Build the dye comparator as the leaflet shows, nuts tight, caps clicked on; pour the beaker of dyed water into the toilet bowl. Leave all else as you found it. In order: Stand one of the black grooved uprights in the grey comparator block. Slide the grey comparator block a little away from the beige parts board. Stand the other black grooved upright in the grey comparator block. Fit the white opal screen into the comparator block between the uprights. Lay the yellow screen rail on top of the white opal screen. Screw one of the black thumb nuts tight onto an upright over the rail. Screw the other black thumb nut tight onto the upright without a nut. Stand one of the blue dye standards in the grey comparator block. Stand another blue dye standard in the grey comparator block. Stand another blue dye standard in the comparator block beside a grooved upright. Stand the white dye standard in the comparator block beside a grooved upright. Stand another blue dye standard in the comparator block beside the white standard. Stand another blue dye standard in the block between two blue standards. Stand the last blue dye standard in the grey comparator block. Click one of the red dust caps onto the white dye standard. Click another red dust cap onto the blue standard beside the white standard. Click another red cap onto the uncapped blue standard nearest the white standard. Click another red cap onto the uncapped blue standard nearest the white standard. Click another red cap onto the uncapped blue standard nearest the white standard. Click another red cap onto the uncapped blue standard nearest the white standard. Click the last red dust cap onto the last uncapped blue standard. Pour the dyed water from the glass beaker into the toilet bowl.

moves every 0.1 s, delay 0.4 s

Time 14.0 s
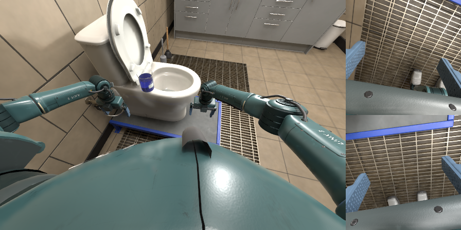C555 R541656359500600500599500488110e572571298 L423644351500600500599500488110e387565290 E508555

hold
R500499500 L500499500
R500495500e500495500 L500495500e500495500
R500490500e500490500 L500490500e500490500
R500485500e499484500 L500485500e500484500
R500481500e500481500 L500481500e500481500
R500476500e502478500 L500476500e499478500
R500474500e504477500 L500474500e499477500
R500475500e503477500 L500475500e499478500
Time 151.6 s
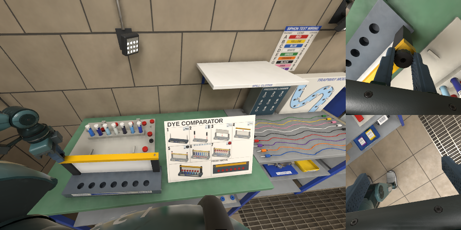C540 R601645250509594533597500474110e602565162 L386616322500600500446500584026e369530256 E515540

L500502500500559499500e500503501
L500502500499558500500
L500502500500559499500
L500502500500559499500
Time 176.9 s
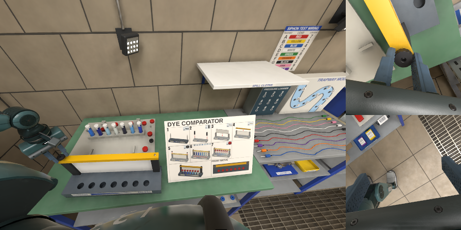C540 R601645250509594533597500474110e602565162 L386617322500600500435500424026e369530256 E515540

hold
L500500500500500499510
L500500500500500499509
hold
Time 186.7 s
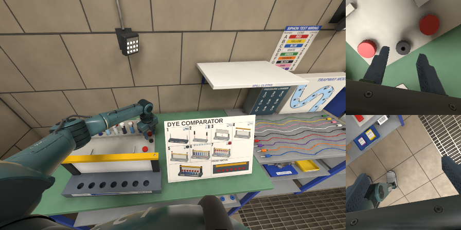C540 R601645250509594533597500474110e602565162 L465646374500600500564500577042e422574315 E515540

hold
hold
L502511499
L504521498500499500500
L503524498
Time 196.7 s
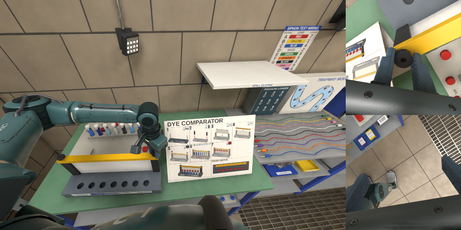C540 R601645250509594533597500474110e602565162 L481617326500600500428500569025e407554315 E515540

hold
hold
hold
L501500499500495500500
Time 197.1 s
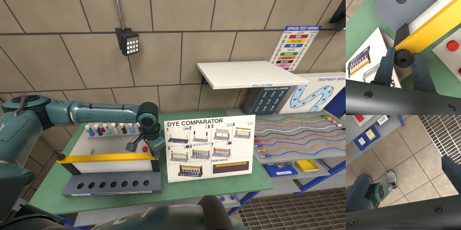C540 R601645250509594533597500474110e602565162 L481617326501600500437500578025e407554315 E515540

L501500500500475500500
L500499500500453500500
L500499500500441500500e499503499
L500500500501437500500
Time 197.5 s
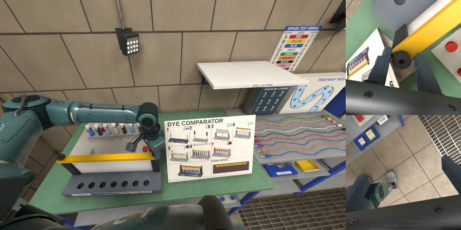C540 R601645250509594533597500474110e602565162 L481617326500600500437500578035e407554315 E515540

L500500500501437500500
L500500500501438500500
L500499500501438500500
L501499500501437500500e500504499
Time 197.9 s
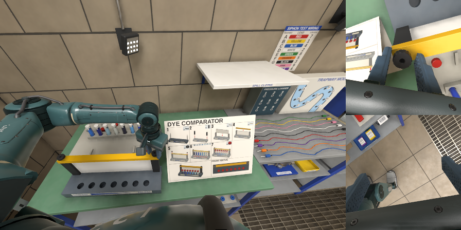C540 R601645250509594533597500474110e602565162 L481617326500600499406500533035e407555315 E515540

L501500500500437500500
L500500500500438500500
L500500500500438500500
L500499500501437500500e500504499
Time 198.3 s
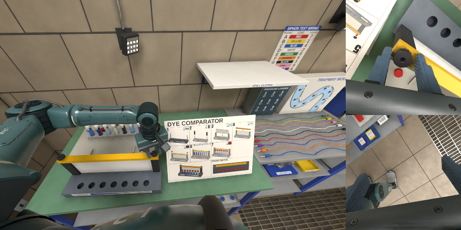C540 R601645250509594533597500474110e602565162 L481617326500600500415500447035e407558314 E515540

L500500500501438500500
L500499500501438500500
L500499500500438500500
L500500500500438500500
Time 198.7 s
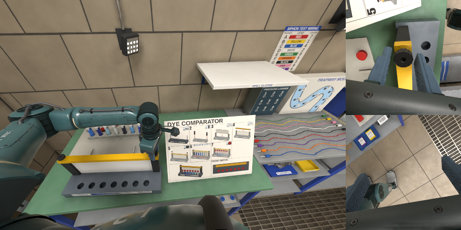C540 R601645250509594533597500474110e602565162 L481617326500600500488500401035e407560314 E515540

L500500500501437500500e501504499
L500500499501438500500
L500499500501438500500
L500499500500438500500
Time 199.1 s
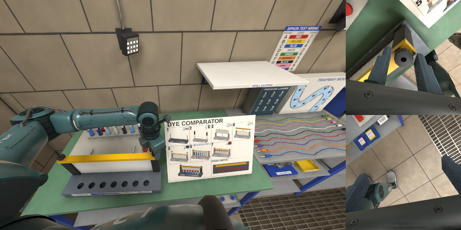C540 R601645250509594533597500474110e602565162 L481616326500600500570500428035e407563313 E515540

L500500500500438500500
L501500500501442500464
L500500500501462500500
hold
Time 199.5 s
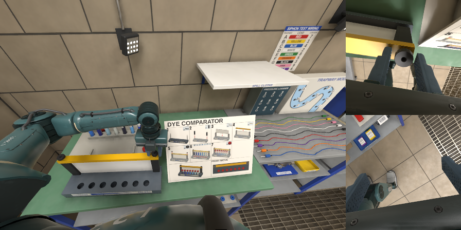C540 R601645250509594533597500474110e602565162 L481616326500600500600500498035e407565312 E515540

hold
L499500500500504500500
L499500500500524500500e499493502
L499500500500547500500
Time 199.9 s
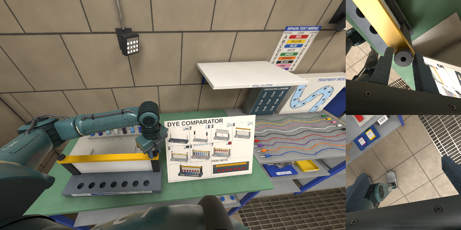C540 R601645250509594533597500474110e602565162 L481616326500600500566500576027e408569311 E515540

L499500500499560500500
L499500500499563500500
L499500500499564500500
L499500500499564500500
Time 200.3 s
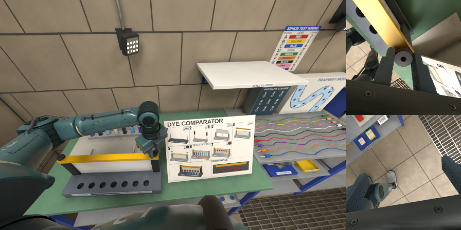C540 R601645250509594533597500474110e602565162 L481616326500600500573500568026e408568311 E515540

L499500500499563501500e499489504
L499500500499563501500
L499500500499563500500
L499500500499562500500
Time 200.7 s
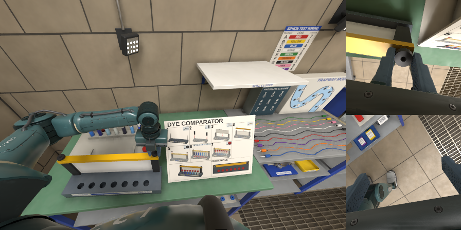C540 R601645250509594533597500474110e602565162 L481616326500600500599500488026e407565312 E515540

L499500500500562500500
L499500500499562500500
L499500500499563501500e500491503
L499500500499563501500
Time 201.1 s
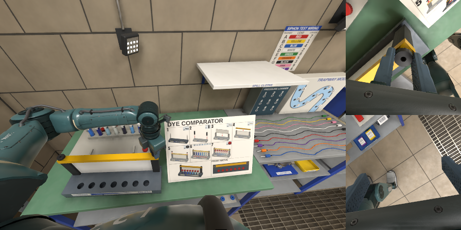C540 R601645250509594533597500474110e602565162 L481616326500600500553500415026e407562313 E515540

L499500500499562501500
L499500500499563501500
L499501500499562501500
L499501500499562501500
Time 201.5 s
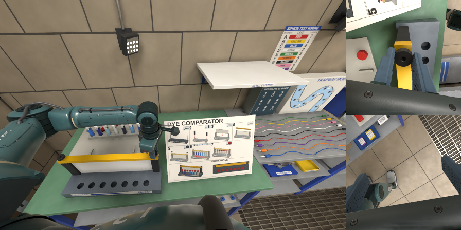C540 R601645250509594533597500474110e602565162 L481616326501600500467501406026e407559314 E515540

L499501500499563501500e500493502
L499501500499563501500
L499501500499562501500
L498501500499558501500
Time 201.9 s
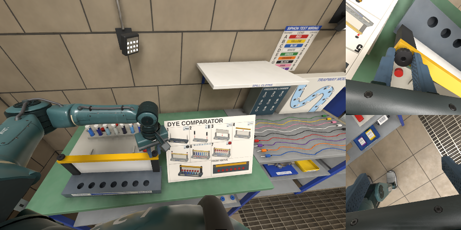C540 R601645250509594533597500474110e602565162 L481616326501600500410501456026e407557314 E515540

L498501500500538501500
L498501500500515501500
hold
hold
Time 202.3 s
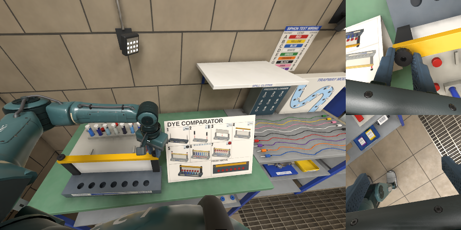C540 R601645250509594533597500474110e602565162 L481616326501600500415501552026e407554315 E515540

L498501500500500501510
L498501500500500501509
hold
hold
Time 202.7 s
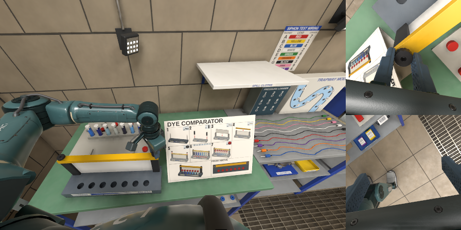C540 R601645250509594533597500474110e602565162 L481616326501600500437501578026e407554315 E515540

L501499500500496500500
L501499500500475500500e499500500
L500500500500452500500
L500500500501440500500
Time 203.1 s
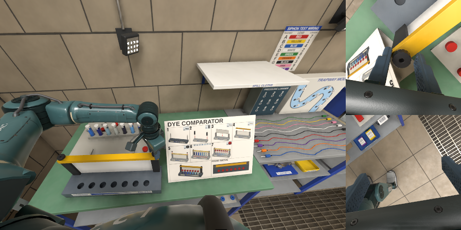C540 R601645250509594533597500474110e602565162 L481616326500600500437500578035e407554315 E515540

L500500500501438500500e500504499
L501500500501438500500
L500500499500438500500
L500500499500438500500
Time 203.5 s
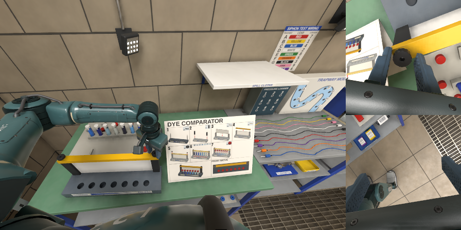C540 R601645250509594533597500474110e602565162 L481616326500600499410500543035e407554315 E515540

L500500500501437500500
L501500500501437500500e501505499
L500500500501438500500
L500500500500438500500
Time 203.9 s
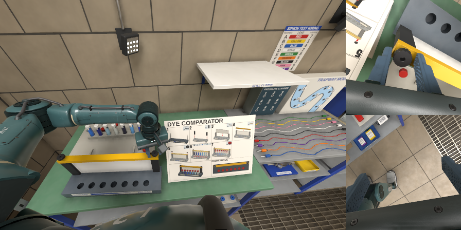C540 R601645250509594533597500474110e602565162 L481616326500600500410500457035e407556315 E515540

L500500500500437500500
L500500500501437500500e501504499
L500500500501438500500
L500500500501438500500
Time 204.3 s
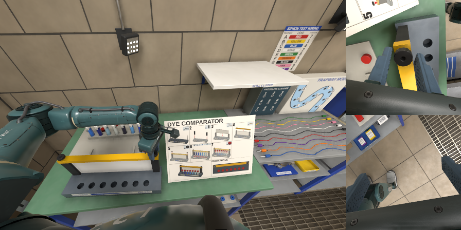C540 R601645250509594533597500474110e602565162 L481616326500600500477500403035e407559314 E515540

L500500500500438500500
L500500500500437500500
L500500500500437500500e501505499
L501500500501438500500
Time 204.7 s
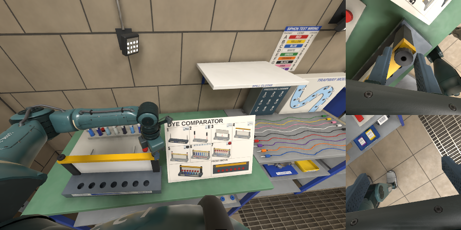C540 R601645250509594533597500474110e602565162 L481616326500600501561500421035e407562313 E515540

L501499500501438500500
L500500500501438500500
L500500500501442500465
L500500500500462500500
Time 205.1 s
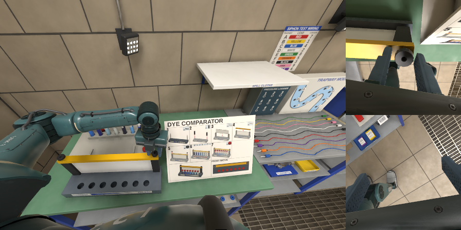C540 R601645250509594533597500474110e602565162 L481616326500600500600500499035e407565312 E515540

hold
hold
L500500500500504500500
L500500500500525500500e498493502
